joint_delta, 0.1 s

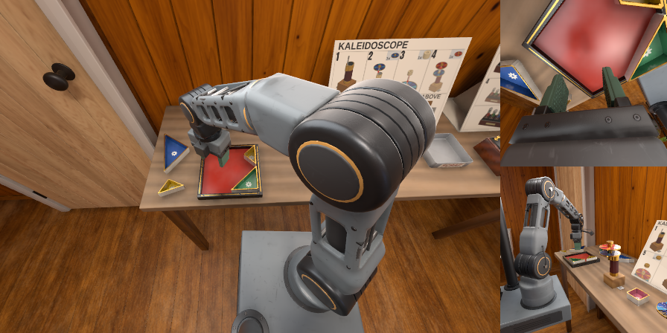R joints -43 12 109 0 59 -110, 357 280 84, 0 -1 -100, -44 -90 1, 54. Torso joints 353. Base. Head 1 57. Camera 10 168 568, 54 1 -84, 2 -100 0

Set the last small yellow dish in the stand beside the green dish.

R429536449501516720500 B500500500
